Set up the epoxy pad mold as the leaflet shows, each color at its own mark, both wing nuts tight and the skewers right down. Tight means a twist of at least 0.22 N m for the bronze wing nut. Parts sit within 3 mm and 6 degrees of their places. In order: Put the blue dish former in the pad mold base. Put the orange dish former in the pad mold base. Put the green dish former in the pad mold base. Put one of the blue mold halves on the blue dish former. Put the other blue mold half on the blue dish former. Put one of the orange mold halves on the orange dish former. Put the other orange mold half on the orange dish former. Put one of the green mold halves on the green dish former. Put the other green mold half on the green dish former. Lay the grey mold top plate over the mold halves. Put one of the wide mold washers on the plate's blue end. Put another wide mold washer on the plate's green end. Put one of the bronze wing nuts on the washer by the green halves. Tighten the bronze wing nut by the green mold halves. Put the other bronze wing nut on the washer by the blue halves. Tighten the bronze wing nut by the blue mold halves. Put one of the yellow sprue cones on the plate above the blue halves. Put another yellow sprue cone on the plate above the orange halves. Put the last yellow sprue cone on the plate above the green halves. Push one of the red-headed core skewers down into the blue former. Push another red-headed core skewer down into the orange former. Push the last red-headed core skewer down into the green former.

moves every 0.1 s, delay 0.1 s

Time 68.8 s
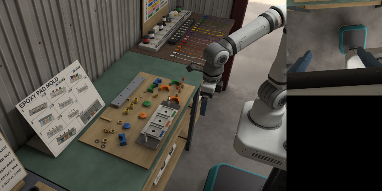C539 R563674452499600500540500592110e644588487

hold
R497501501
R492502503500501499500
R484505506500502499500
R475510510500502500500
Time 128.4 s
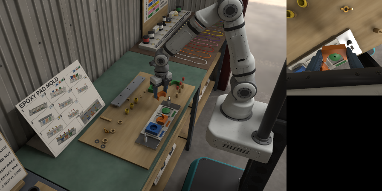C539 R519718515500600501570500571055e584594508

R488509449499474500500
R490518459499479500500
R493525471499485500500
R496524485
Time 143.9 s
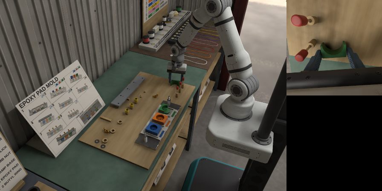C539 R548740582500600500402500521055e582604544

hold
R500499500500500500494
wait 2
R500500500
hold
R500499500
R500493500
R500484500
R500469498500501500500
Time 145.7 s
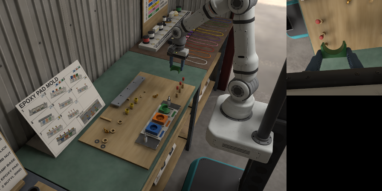C539 R544704563500600500423500563055e603590517

R489498446500539500500
R489500445499539500500
R488501445499539500500
R488501445499539500500
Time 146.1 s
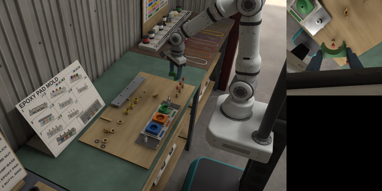C539 R540704543500600501462499592055e607589510

R489502446499539500500
R490509447499538500500
R490518450499536500500
R491531459499529500500
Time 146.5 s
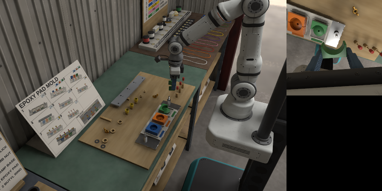C539 R536706521500600501515499599055e606589507

R493542470500522500500
R496546482500513500500
R498542490499506501500
R500531497499502501500
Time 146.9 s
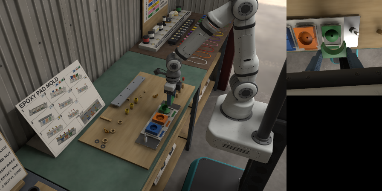C539 R534722510501600500541499591055e591592506

R501520500
R501509500
R500503500
hold
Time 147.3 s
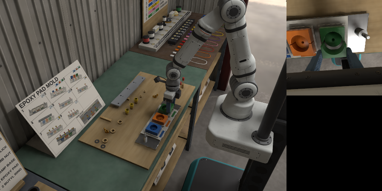C539 R534729510500600500542500591055e586594507

hold
R500501500
R500503499500501500500
R499505499
R499506499500501500500
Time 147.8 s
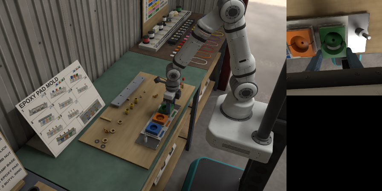C539 R534731510500600500543500590055e584594507

R500505500
R501504500
R500504500
R500505500
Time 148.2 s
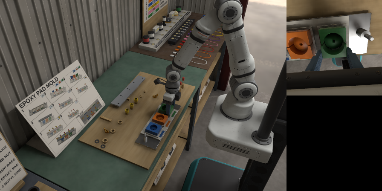C539 R534733509500600500544500590055e582595507

R500505500
hold
R500501500
hold
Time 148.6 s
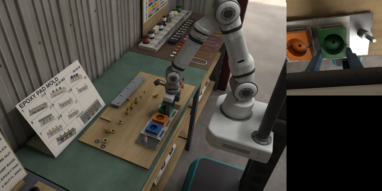C539 R534734509500600500543500590055e581595507

hold
R500500500500500500514
R500500500500500500507
hold
hold
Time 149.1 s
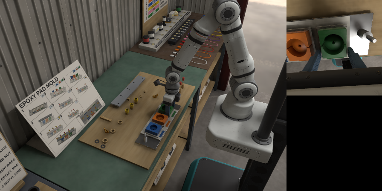C539 R534734509500600500544500590062e581595507

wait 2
R500493500
R499484501500501500500
R493473507500506500500
R484468515500513500500
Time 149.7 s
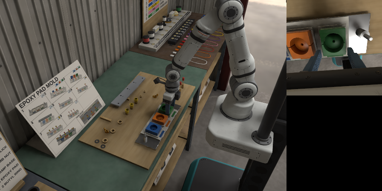C539 R533728510500600500546500589062e586593507

R473474526500521499500
R465485534500527499508
R460494538499531499500
R459498538499532499500
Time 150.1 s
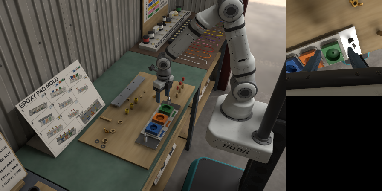C539 R517720525501600498578500562070e582595512

R459500538499532499500
R459501538500532499500
R459501539500532500500
R459500539500532500500
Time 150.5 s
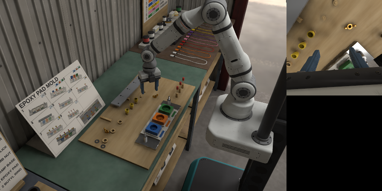C539 R500721541501600497598500520070e569602520

R459500538499531501500
R459502538499531501500
R460507537500531501500
R462514535500529500500
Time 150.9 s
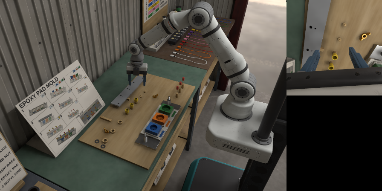C539 R483722556499600495597500476070e558612528

R471525527500522500500
R481531518500515501500
R491527509500508501500
R496517503
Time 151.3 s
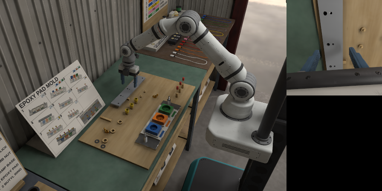C539 R476733563498600495590499457070e549623535

R500508500
R500502499
hold
hold
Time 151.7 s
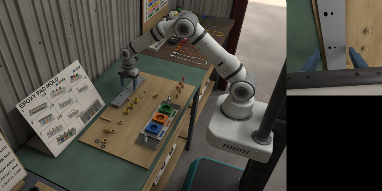C539 R476734563498600495591500458070e548624535

R502504500500501500500
R503508501
R503512501
R502513501
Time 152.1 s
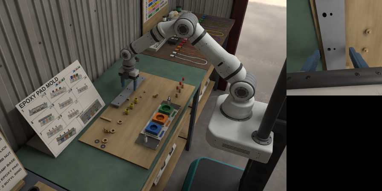C539 R476738563498600495590500457070e547625536

R501511500
R501506500
R500502500
hold
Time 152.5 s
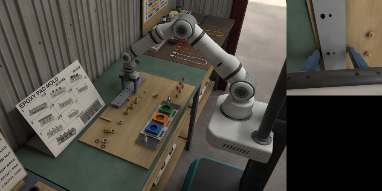C539 R477741563498600495590500457070e546627536

R500500500500500500474
hold
hold
hold
hold
